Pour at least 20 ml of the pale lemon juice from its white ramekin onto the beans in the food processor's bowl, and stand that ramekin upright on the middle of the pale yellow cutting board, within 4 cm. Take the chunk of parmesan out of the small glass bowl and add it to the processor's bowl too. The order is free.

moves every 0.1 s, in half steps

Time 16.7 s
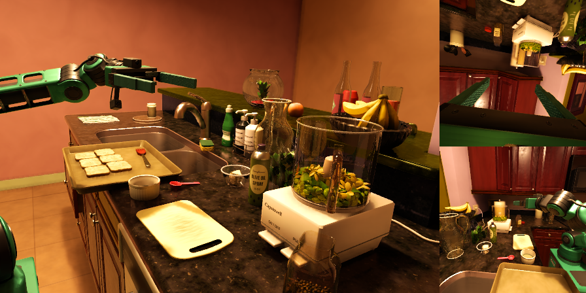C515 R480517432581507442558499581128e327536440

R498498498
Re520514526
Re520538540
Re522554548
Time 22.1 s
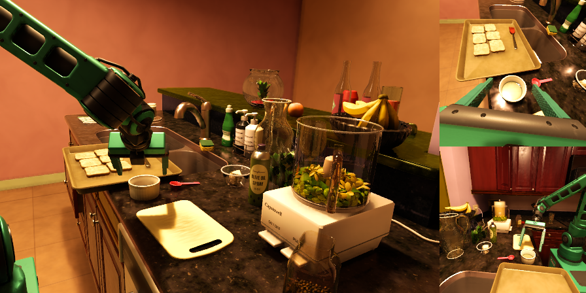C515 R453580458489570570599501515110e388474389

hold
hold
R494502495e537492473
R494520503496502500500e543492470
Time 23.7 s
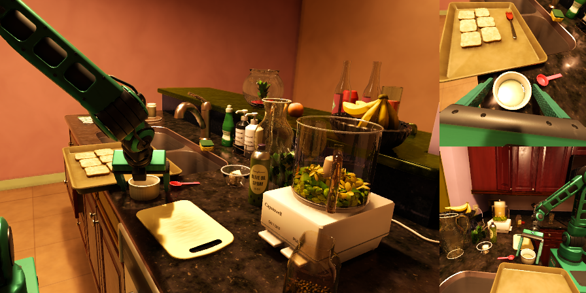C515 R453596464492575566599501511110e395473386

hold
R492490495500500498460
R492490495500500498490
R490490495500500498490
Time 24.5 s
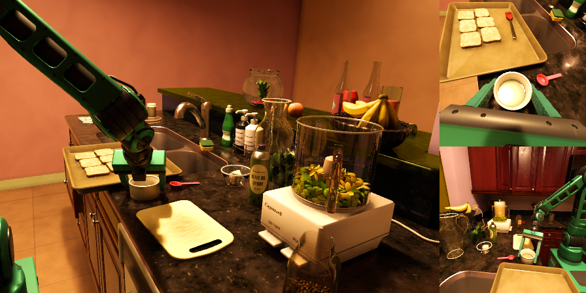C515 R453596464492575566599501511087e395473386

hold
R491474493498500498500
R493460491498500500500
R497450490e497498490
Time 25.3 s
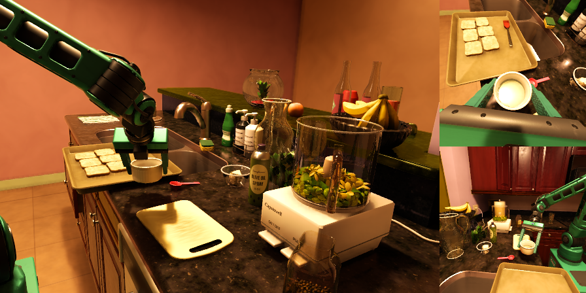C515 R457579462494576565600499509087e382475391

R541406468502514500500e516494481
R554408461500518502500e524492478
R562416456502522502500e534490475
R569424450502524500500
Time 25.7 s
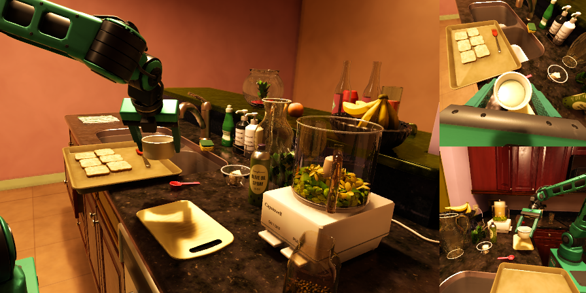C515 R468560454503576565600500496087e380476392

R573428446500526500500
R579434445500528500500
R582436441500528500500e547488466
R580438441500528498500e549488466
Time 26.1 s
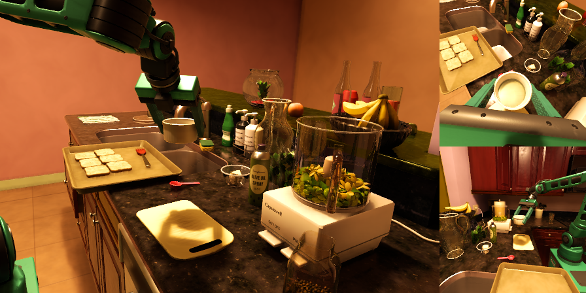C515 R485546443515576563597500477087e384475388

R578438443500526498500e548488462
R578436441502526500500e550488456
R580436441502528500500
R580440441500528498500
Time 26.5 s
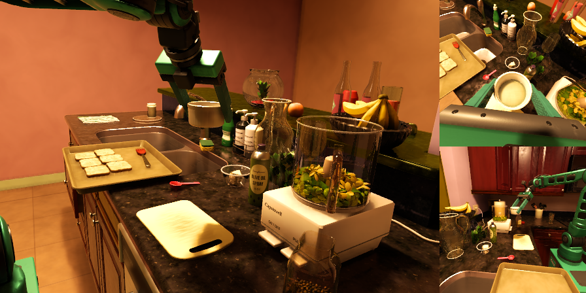C515 R503533431527576559591500458087e390473382

R584444437500528498500
R582450437500526498500
R584456435500528498500
R589462432500528498500
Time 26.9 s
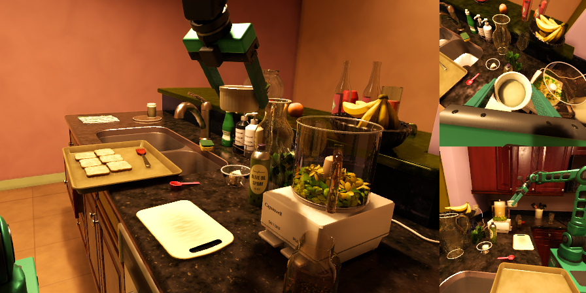C515 R522523417539576552580500441087e398472373

R589474432500526498500
R591480430500526498500
R591488430500526498500
R589496430500522498500
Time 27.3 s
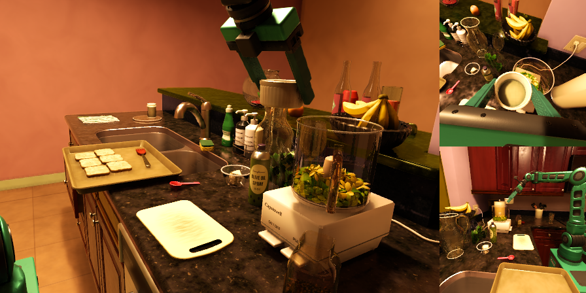C515 R542519403548576544568500427087e408472362

R584502433500516498500
R574506442500510498500e576518437
R561508453500506498500e571520446
R543504464
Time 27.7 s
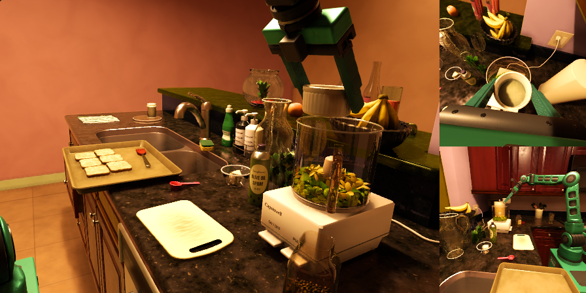C515 R559520391551576540562500421087e420474350

R522502480
hold
hold
R496496498
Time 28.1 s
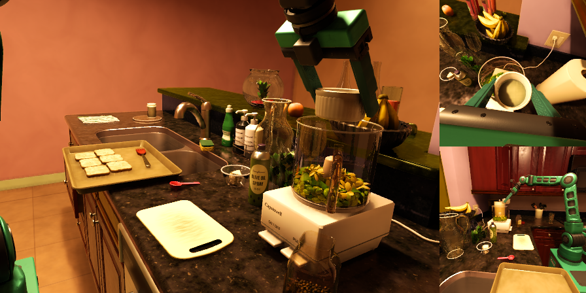C515 R562521388552575540561500421087e422475348

R496496498500500500500
hold
hold
hold
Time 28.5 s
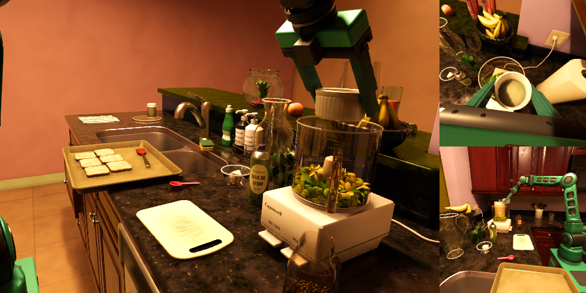C515 R562521389552576540561500421087e423475348

hold
hold
R496496496492498499500
R497496494484494501500
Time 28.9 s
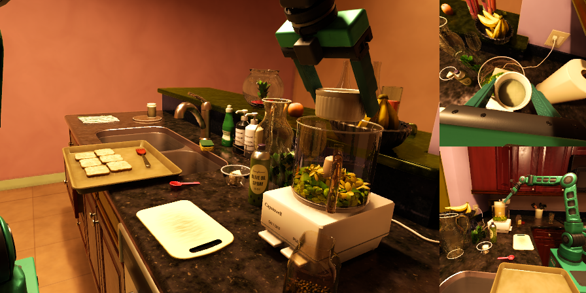C515 R562521388552576539562498421087e423475348

R499494492476490500500
R501496488472488497500
R501496494468486497500
R501494492466486497500
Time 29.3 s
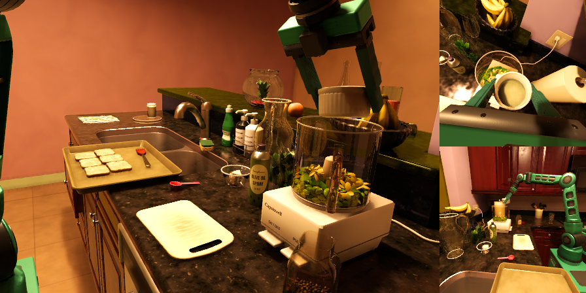C515 R563521387549583527569483429087e425475352

R501494494464484495500
R501494494466486495500
R502494496467486493500
R502494496467486493500
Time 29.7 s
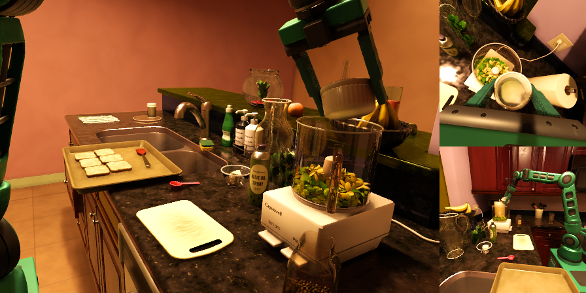C515 R564520387550586512575464445087e426475361

R500492496467486491500
R502494498467486491500
R502494500467486491500
R502494500467486489500
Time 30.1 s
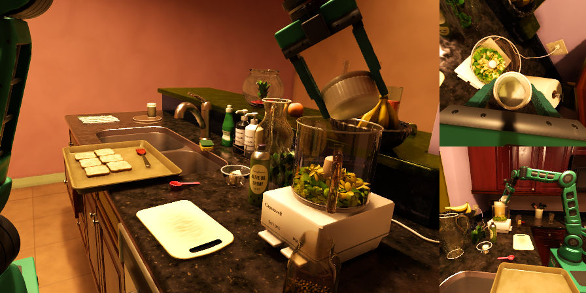C515 R565519387554584497578448464087e426475368

R500492500469486489500
R502492500471486489500
R502494502473488489500
R500494502473488487500
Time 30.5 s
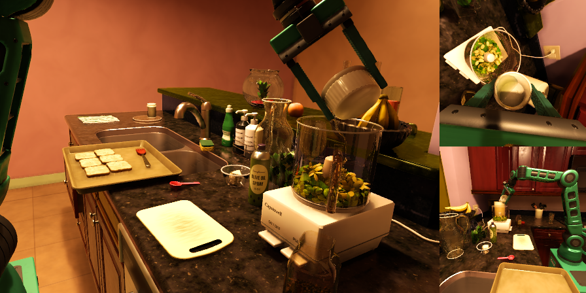C515 R566518388562577485576437484087e423475373

R500492504475488488500
R499492506475488488500
R500492504475488486500
R499492506475486486500
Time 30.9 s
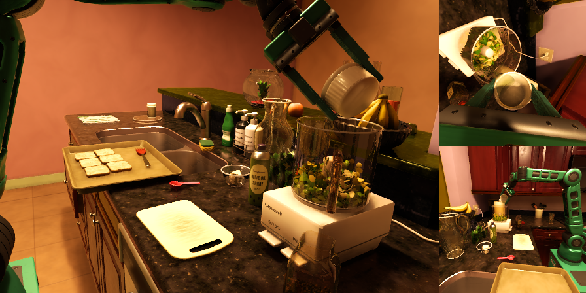C515 R567517389571567478570428504087e419474374

R499492506475488486500
R499494508475488486500
R497492508477488484500
R495492506477488484500
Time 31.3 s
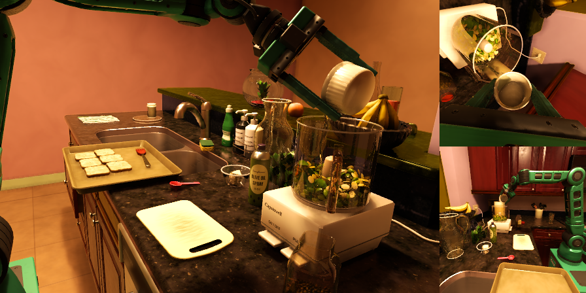C515 R567516391579555473560424524087e415473374

R495492508477488484500
R495492508479488484500
R496494504483490486500
R496494502489492491500
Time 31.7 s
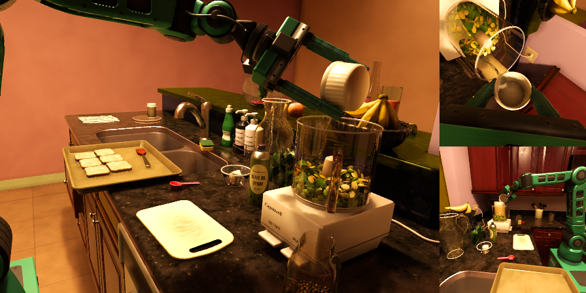C515 R566515392587541473549423540087e412472373

R496496502494496495500
hold
hold
hold
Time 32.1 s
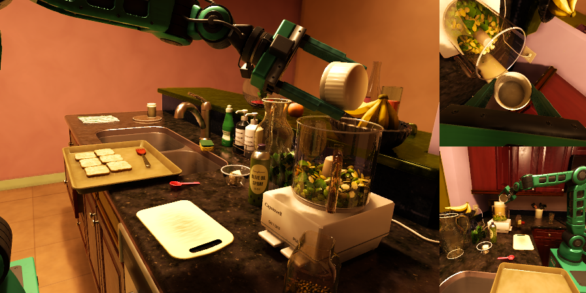C515 R566515393588539474547423543087e411472372

hold
hold
hold
R498496496
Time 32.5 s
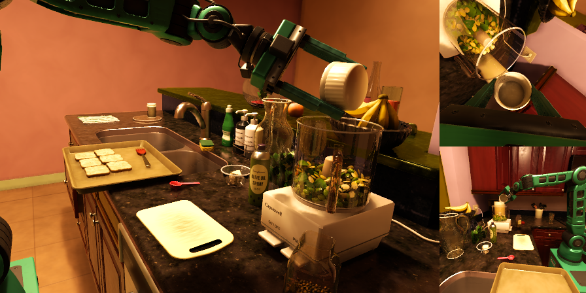C515 R566515393588539474547423543087e411472372

hold
hold
hold
hold
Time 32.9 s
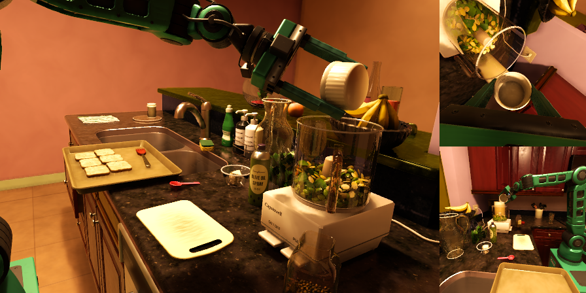C515 R566514392588539474547423543087e411472372

hold
hold
R494498499
R475496506
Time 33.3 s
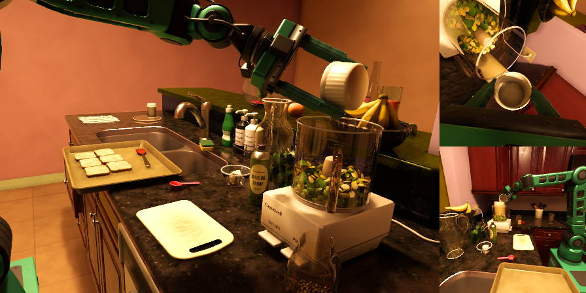C515 R566514393588539474547423543087e411472372

R451494512504500502500
R422494521511500509500
R407498526517500516500
R403500529522500520500
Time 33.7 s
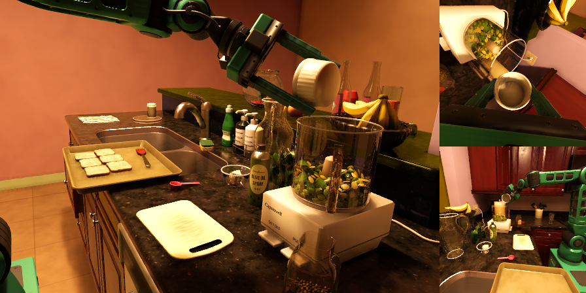C515 R552514397586545477551422537087e401471367

R411506526528500525500
R417510527530500527500
R419516525530500527500
R423524525530500527500
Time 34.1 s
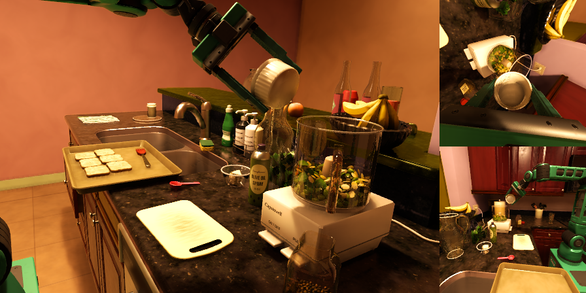C515 R534517403576564488564427522087e391471361

R426530523530498527500
R428538523532498527500
R432544522532500525500
R438552520530500527500
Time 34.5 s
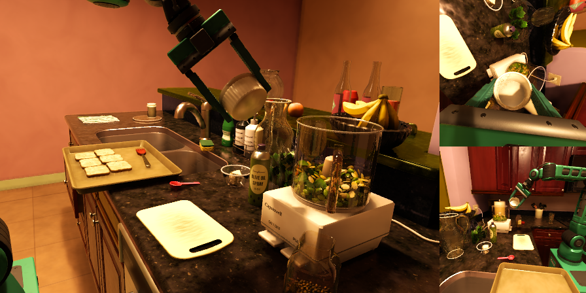C515 R519525408563577504577437506087e383472354

R442556519530498527500
R446562517532498527500
R452562516530498525500
R458564516530498525500
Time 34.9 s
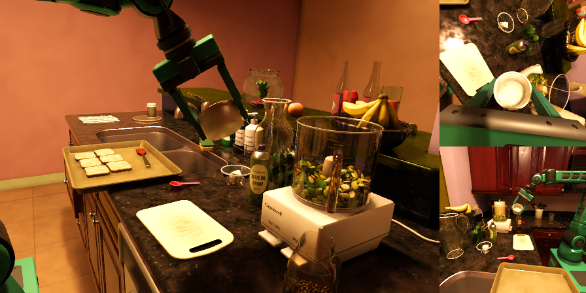C515 R508538412548585522588452495087e380474347

R460568516530500525500
R463568515532500527500
R465566513532498527500
R467566511530498525500
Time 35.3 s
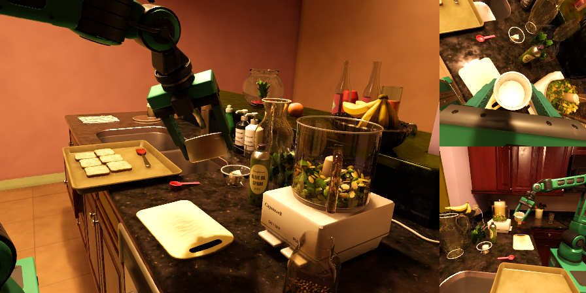C515 R500553416531586541595472486087e383474343

R467568513530500525500
R465576513530500525500
R463584513528498525500
R467592511522498518500
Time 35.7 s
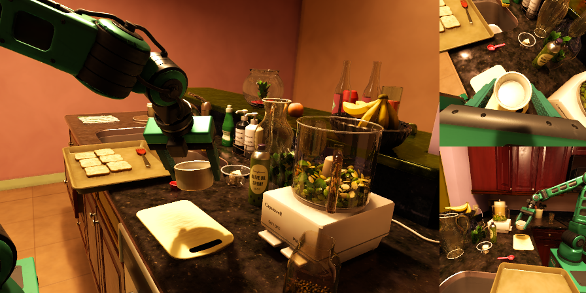C515 R493570419516579559598493483087e392472349

R471596509515500511500
R478588504507500507500
R484576503
R490552499
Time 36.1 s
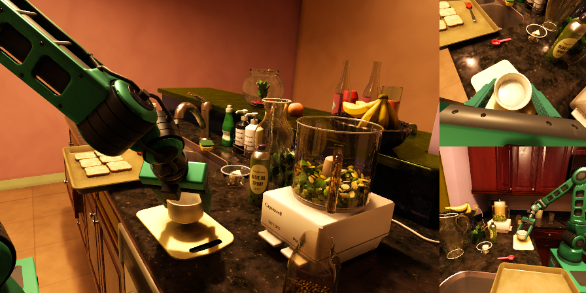C515 R489589420511575565599500483087e405472361

R492534499498500500533
R496516500
R498504500
hold
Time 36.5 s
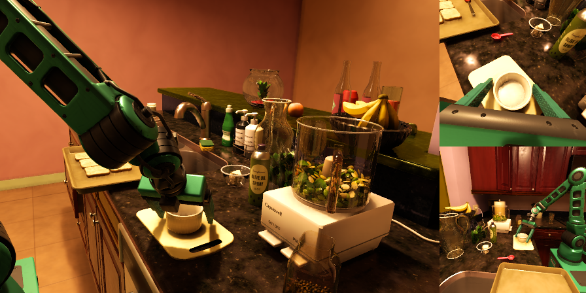C515 R488594421511576564599500483120e408472364

hold
hold
hold
hold
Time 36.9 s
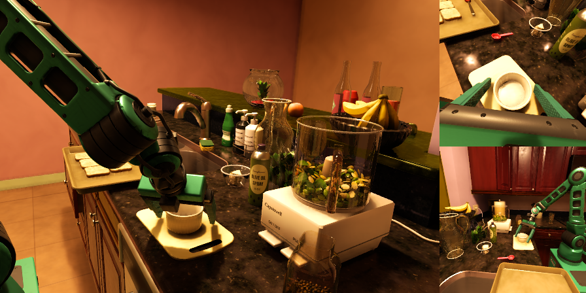C515 R488594421511576564599500483120e408472364

hold
hold
R497472494
R497444492
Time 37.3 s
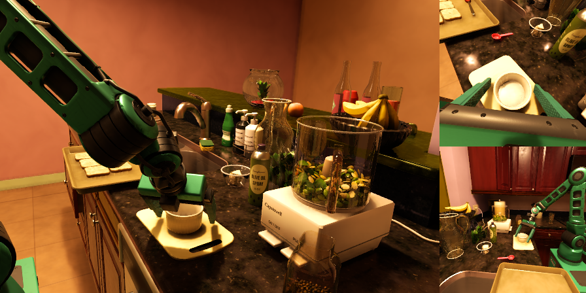C515 R488593420511576564599500483120e407472362

R502414500500502498500
R509404515500504500491
R520406540500512500500
R532426567498518502477
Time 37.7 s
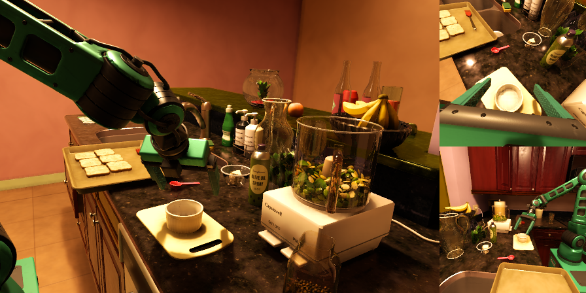C515 R491574424514576563598500479120e395472352

R538450588496524502500
R543472596496528502467
R545488601496530500500
R545498601496532500486
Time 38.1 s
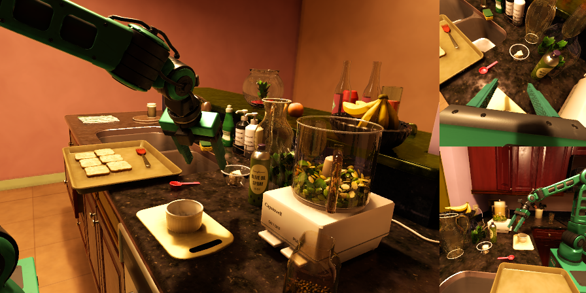C515 R500567444524579557592501461083e398471357

R545502603496532502500
R545506603498532502487
R545512601496530500500
R545518597496530500500
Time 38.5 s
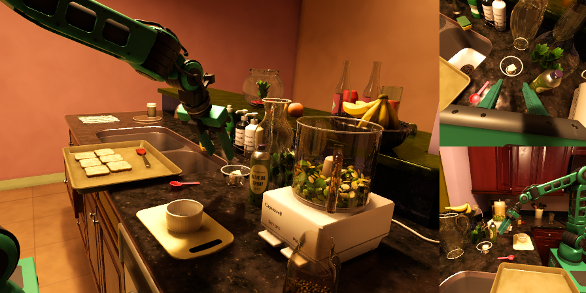C515 R510568466535581548580501441056e407472372

R544532588496526500500
R541542576498520500500
R531546553500512500500
R518540526
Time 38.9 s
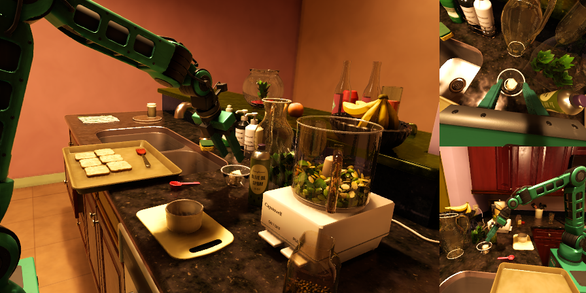C515 R518577482540582540571500429056e415476390

R505522507
R500506500
hold
hold
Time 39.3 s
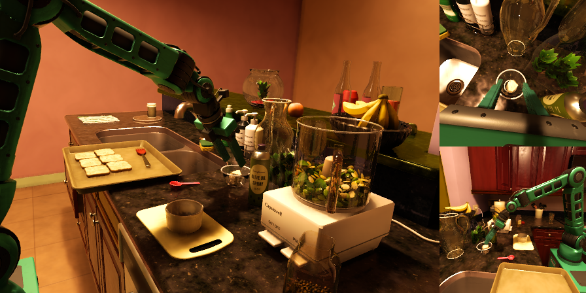C515 R520580483541582540571500429056e417477392

hold
hold
hold
hold
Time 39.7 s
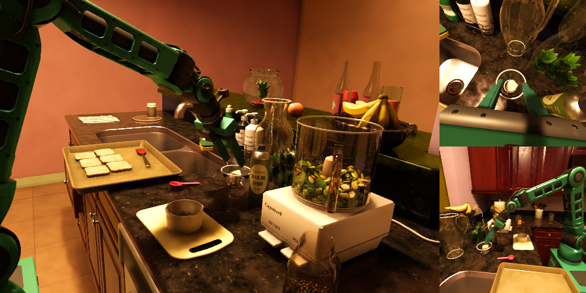C515 R520580483541582540571500429056e417477392

hold
R500516500500500500495e520516544
R502534502e527520553
R504540504
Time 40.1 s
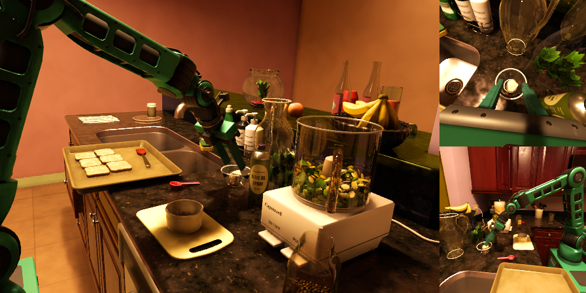C515 R520584484540582540571500429051e417478395

R506530503500502498495
R504526504
R503526506500500500497
R506522505
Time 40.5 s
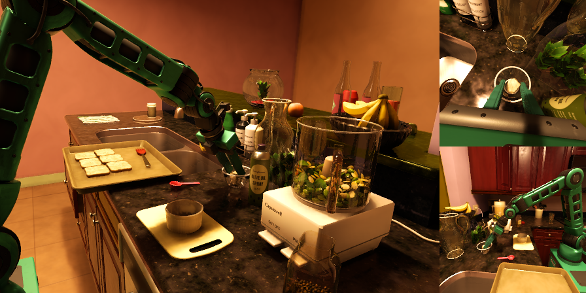C515 R522590485541582540570500429043e420479399

R503520506
R500510502
R498502500
R498500498500500500495
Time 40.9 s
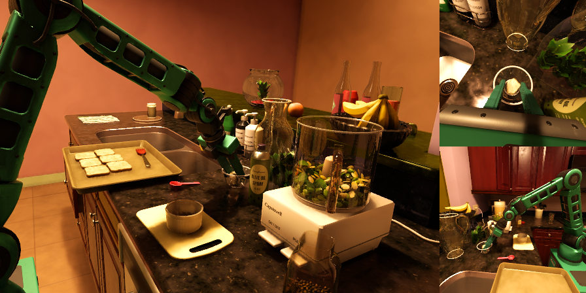C515 R522593486541582540570500429042e421480401

hold
R498500500500502500495
hold
hold
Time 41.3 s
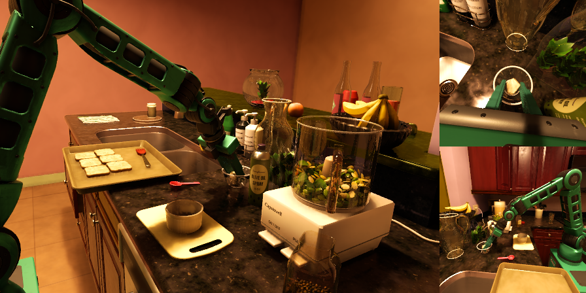C515 R522593486541582540570500428038e421480401

hold
hold
hold
R494480495
